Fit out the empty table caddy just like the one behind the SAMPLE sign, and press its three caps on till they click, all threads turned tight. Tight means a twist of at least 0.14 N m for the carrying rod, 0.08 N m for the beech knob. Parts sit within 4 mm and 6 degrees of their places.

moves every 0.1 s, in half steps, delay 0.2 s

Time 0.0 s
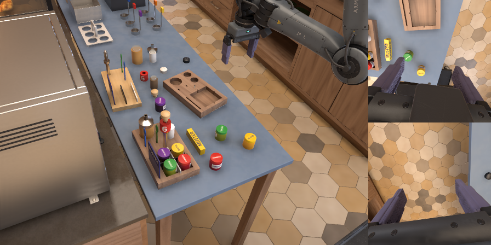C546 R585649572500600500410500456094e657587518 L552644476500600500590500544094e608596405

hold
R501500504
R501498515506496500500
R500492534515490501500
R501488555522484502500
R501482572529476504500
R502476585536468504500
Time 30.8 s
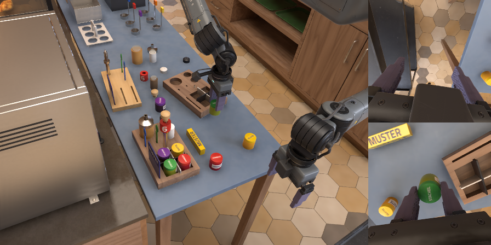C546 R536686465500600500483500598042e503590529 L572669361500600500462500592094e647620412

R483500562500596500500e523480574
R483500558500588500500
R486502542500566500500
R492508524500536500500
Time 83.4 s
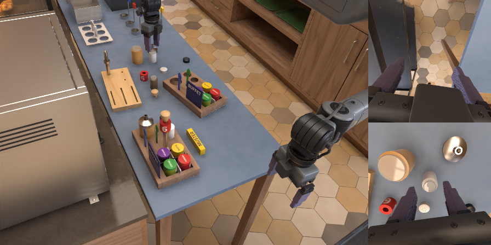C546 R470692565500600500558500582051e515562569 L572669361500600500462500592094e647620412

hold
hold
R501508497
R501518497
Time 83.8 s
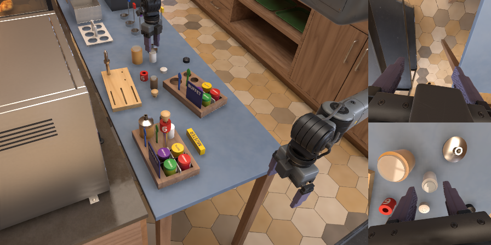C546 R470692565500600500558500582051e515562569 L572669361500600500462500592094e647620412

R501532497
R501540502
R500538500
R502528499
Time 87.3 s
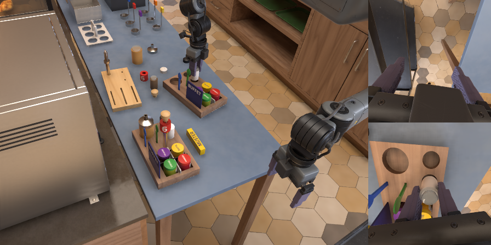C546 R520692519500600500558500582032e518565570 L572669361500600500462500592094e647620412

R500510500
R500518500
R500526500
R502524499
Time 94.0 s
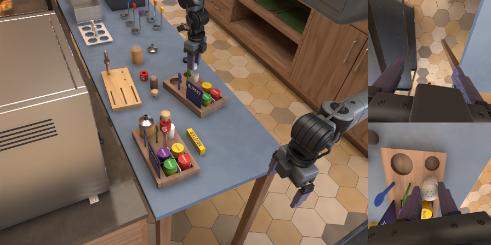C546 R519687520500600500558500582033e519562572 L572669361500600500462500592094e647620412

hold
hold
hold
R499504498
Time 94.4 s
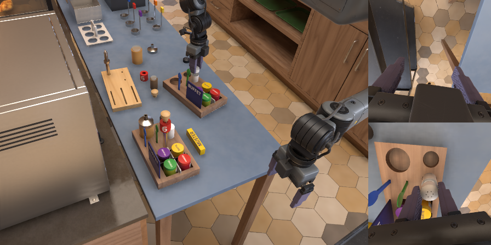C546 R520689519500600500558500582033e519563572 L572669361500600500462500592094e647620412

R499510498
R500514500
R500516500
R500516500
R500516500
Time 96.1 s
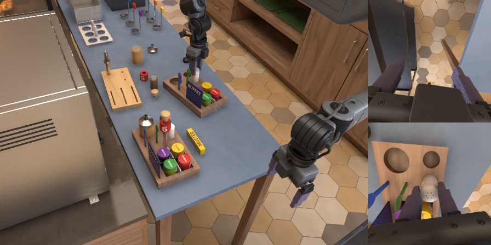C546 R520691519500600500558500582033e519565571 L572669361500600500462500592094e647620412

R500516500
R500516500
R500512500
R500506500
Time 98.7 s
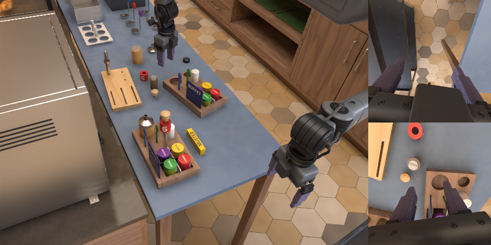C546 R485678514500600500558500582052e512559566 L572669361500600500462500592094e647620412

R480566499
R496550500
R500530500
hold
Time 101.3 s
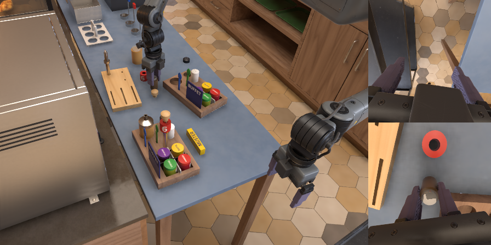C546 R476702513500600500558500582032e504575550 L572669361500600500462500592094e647620412

R510452505
R530438512
R559448527e527456556
R587468538
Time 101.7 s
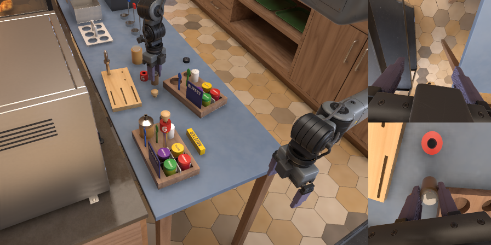C546 R477694514499600500558500582032e505571554 L572669361500600500462500592094e647620412

R605486542
R610498544
R598504540
R581508534
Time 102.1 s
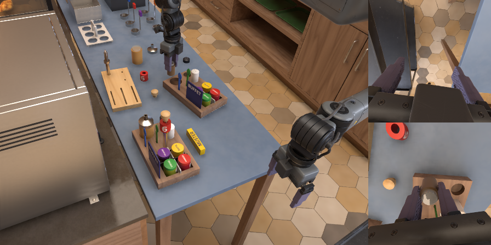C546 R500688523500600500558500582032e517562570 L572669361500600500462500592094e647620412

R550516520
R525522510
R508516504
hold
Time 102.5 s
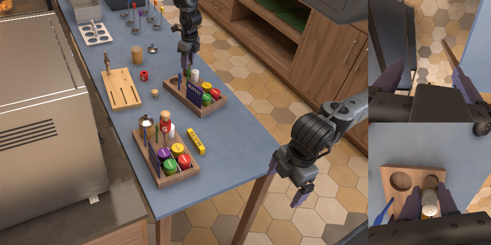C546 R512692528500600500558500582032e521562574 L572669361500600500462500592094e647620412

hold
hold
R499504498
R499510498
R500518500
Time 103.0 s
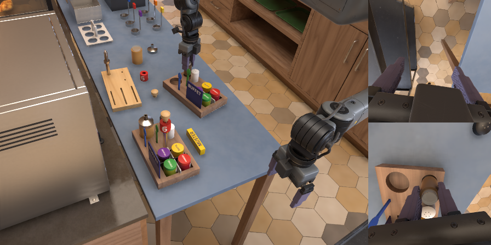C546 R512692529500600500558500582032e521562574 L572669361500600500462500592094e647620412

R500524500
R500524500
R500520500
hold
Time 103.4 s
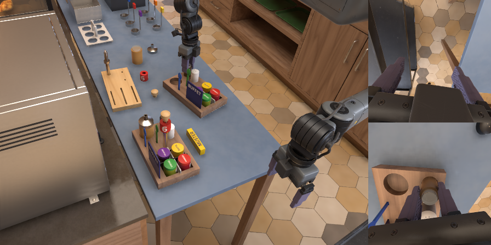C546 R512697528500600500558500582032e520565572 L572669361500600500462500592094e647620412

hold
hold
R500502500500500500519
hold
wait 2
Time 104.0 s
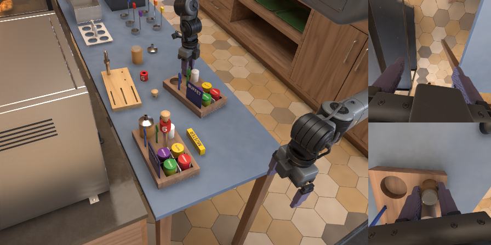C546 R512698528500600500558500582032e519566571 L572669361500600500462500592094e647620412

hold
hold
hold
R502488499
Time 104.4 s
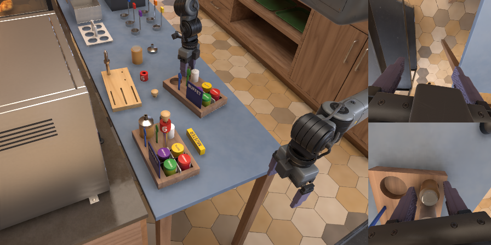C546 R512699528500600500558500582051e519566571 L572669361500600500462500592094e647620412

R502474499
R498460501
R498452505
R498464524
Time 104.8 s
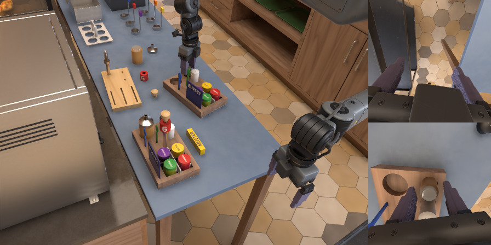C546 R512695528500600500558500582051e520565572 L572669361500600500462500592094e647620412

R500482547
R499492577
R499498601
R499500613
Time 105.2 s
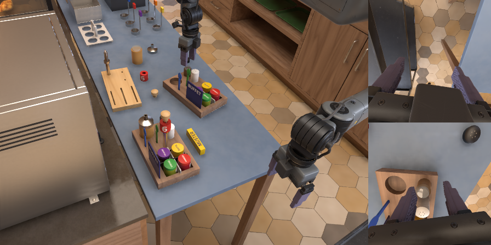C546 R512688535500600500558500582051e525558578 L572669361500600500462500592094e647620412

R499502611
R499514594
R499530571
R500548540
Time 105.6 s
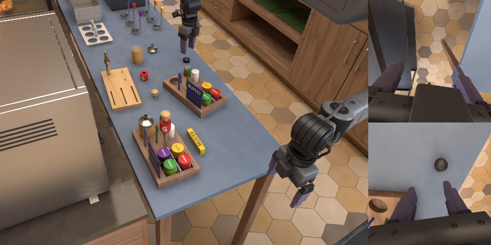C546 R511689560500600500558500582051e534551583 L572669361500600500462500592094e647620412

R500560517e466538477
R500552504
R496532500
R503516501
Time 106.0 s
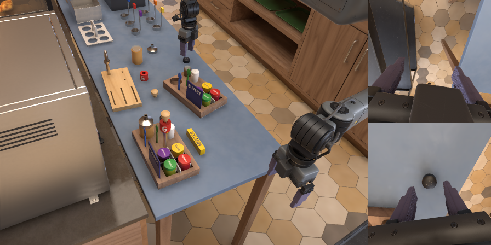C546 R511701567500600499557501582051e528558580 L572669361500600500462500592094e647620412

hold
hold
hold
R499508498
R501518497
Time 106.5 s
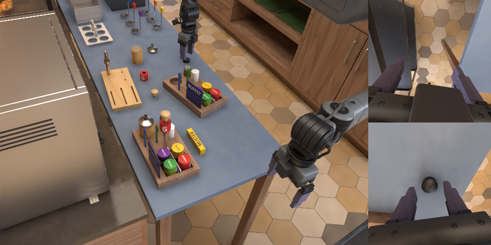C546 R511703567500600500558500582051e527560579 L572669361500600500462500592094e647620412

R502524499
R502524499
R500520500
R500514500
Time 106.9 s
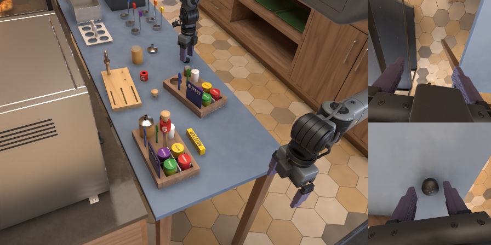C546 R511706567500600500558500582051e526562577 L572669361500600500462500592094e647620412

R501508502
hold
hold
hold
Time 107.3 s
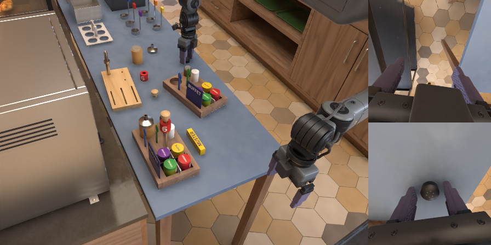C546 R511709567500600500558500582051e525565575 L572669361500600500462500592094e647620412

R500500500500500500460
R500500500500500500460
R500500500500500500460
hold
R500500500500500500460
hold
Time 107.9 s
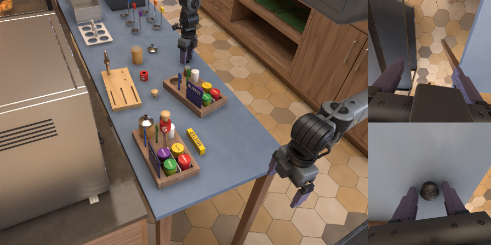C546 R511709567500600500558500582034e525565575 L572669361500600500462500592094e647620412

R499492498
R500480496
R500460483
R500438460
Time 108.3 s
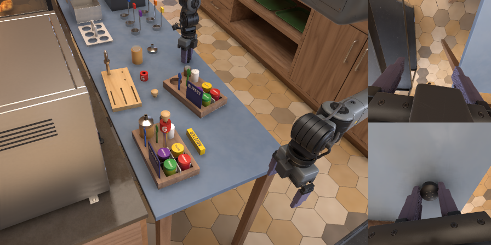C546 R511708567500600500558500582033e525564576 L572669361500600500462500592094e647620412

R498424430
R500422408
R501434393
R501452387
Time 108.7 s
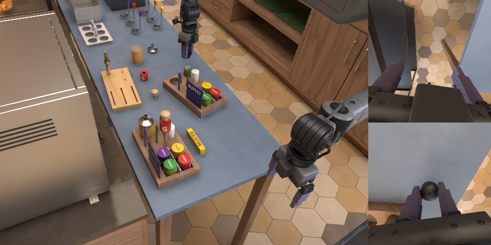C546 R511694556499600500558500582033e530554581 L572669361500600500462500592094e647620412

R500472396
R500492419
R501510451
R501520478e475516479
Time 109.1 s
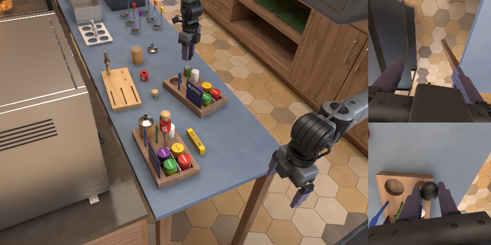C546 R512685535500600500558500582033e527556579 L572669361500600500462500592094e647620412

R500520494
hold
hold
hold
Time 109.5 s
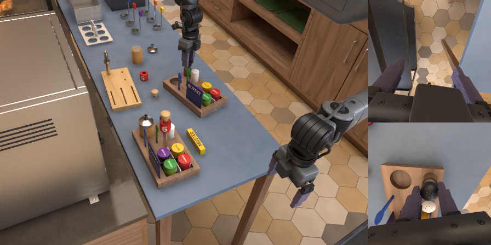C546 R511688528500600500558500582033e522560575 L572669361500600500462500592094e647620412

R500504500
R502510499
R503514501
R501516502
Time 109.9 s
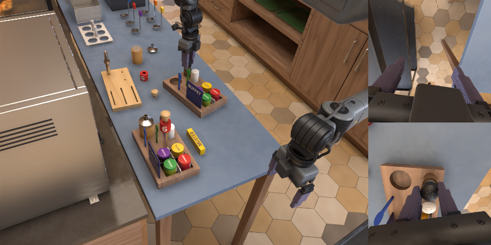C546 R512689528500600500558500582033e521560575 L572669361500600500462500592094e647620412

R500518500
R499516498
R500514500
R500514500
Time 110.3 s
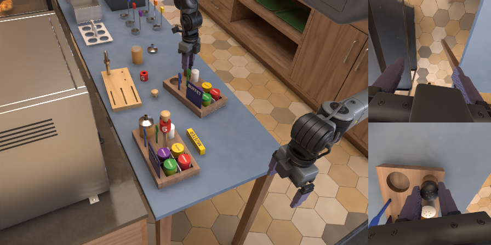C546 R512692529500600500558500582033e521562573 L572669361500600500462500592094e647620412

hold
hold
R500500500
R502492499
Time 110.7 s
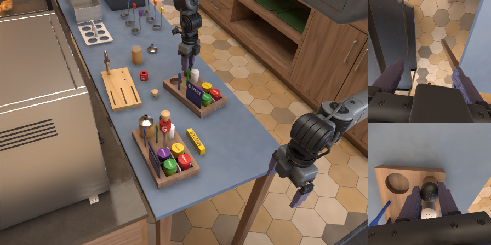C546 R512693529500600500558500582033e520563573 L572669361500600500462500592094e647620412

R500484500
R498484501
R500490500
hold
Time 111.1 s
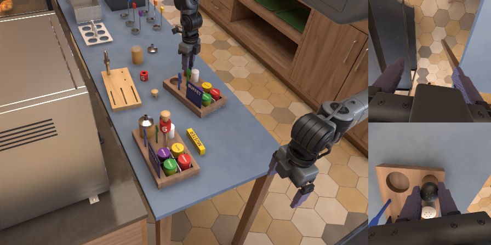C546 R512691529500600500558500582032e521561574 L572669361500600500462500592094e647620412

hold
hold
R500510500
R500520500
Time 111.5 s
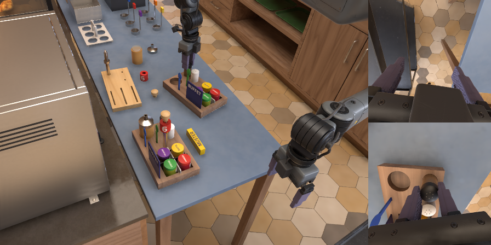C546 R512691528500600500558500582032e521561574 L572669361500600500462500592094e647620412

R500520500
R500514500
R500510500
R500510500500500500500
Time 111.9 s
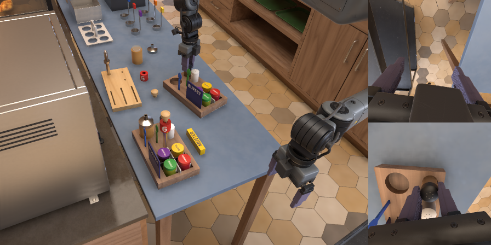C546 R512694528500600500558500582032e520563573 L572669361500600500462500592094e647620412

hold
hold
R500510500500500500537
hold
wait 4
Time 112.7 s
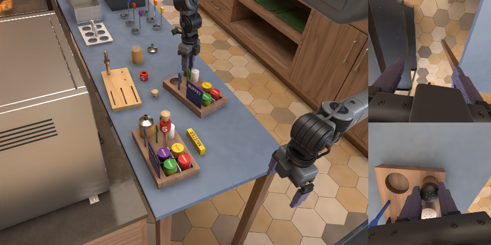C546 R512694528500600500558500582045e520563572 L572669361500600500462500592094e647620412

hold
R500500500
R500494500
R500482500
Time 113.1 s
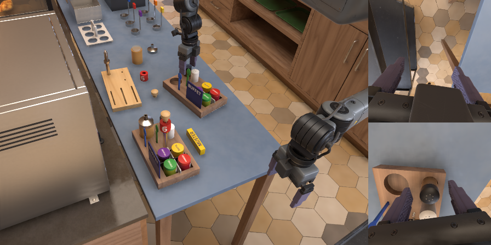C546 R512695528500600500558500582069e520563572 L572669361500600500462500592094e647620412

R498468501
R499458503
R488464507
R468480516
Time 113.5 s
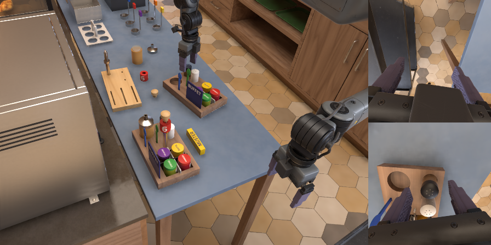C546 R512688529500600500558500582069e522560575 L572669361500600500462500592094e647620412

R444494532
R419500545
R401500554
R396500558
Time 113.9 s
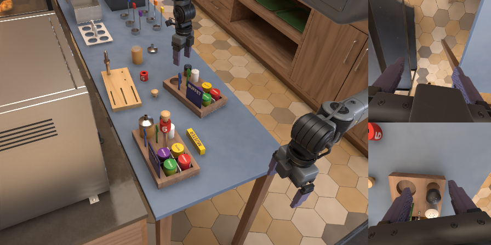C546 R500686535500600500558500582069e523557576 L572669361500600500462500592094e647620412

R394500559
R396500560e467506474
R396500558
R394498559
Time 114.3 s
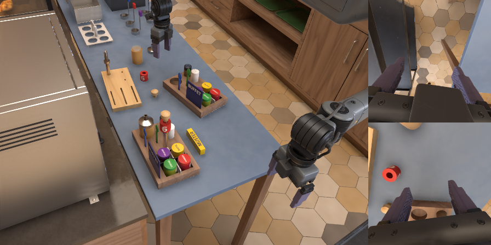C546 R480686546500600499558500582069e520558574 L572669361500600500462500592094e647620412

R405500555
R419500545
R442502532
R468508518
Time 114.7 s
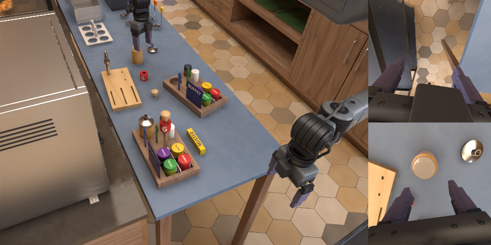C546 R458686558501600499557500582069e511562565 L572669361500600500462500592094e647620412

R488510509
hold
hold
hold
